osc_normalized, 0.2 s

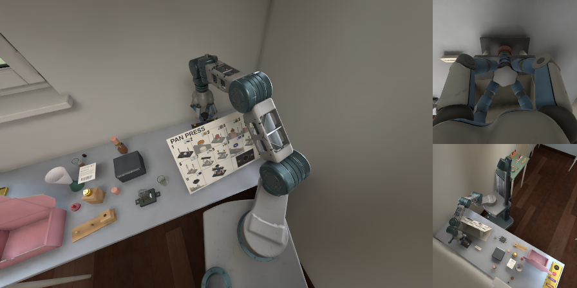R 633 160 962, 0 0 -100, -49 -87 0, 42, tips 0 -30 156, 31 0 157, 0 31 157, -30 0 157. Base. Head -6 54. Camera 13 156 1555, 58 -6 -81, -10 -100 0

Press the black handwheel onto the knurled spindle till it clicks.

[0.001, -0.001, -0.051, 0.000, 0.000, 0.000, 0.66, 0.000, 0.010, -0.006, -0.010, 0.000, -0.010, 0.000, -0.010, -0.010, 0.010, 0.000, -0.013, 0.000, 0.000, 0.000, 0.000, 0.000]
